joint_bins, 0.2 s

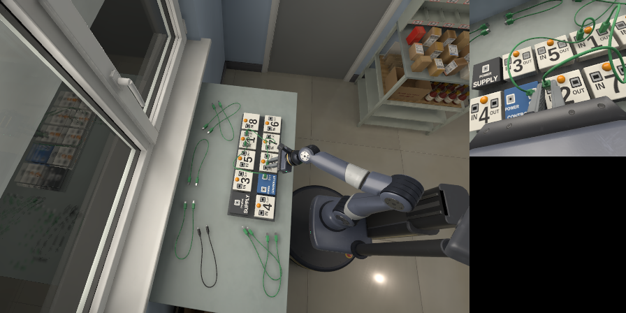R joints 34 4 108 35 38 -56, 450 -168 874, 65 -1 -76, -1 -100 0, 15. Torso joints 277. Base. Camera 559 245 1935, 5 -38 -93, -99 -13 -1

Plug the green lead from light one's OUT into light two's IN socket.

128 131 132 133 122 121 0 128 128 128 128
